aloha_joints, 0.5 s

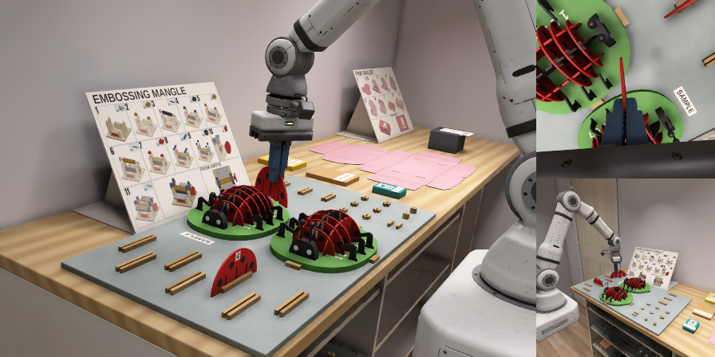R joints 2 21 114 0 44 27, 529 -16 158, 1 0 -100, 48 87 1, 2. Torso joints 540. Base. Camera -6 884 459, 50 -82 -28, -83 -54 10
[0.035, 0.372, 1.992, 0.004, 0.770, 0.468, 0.02, 0.540, 0.000, 0.000, 0.000]

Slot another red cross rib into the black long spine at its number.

[0.258, 0.257, 2.204, -0.006, 0.677, -0.169, 0.00, 0.540, 0.000, 0.000, 0.000]
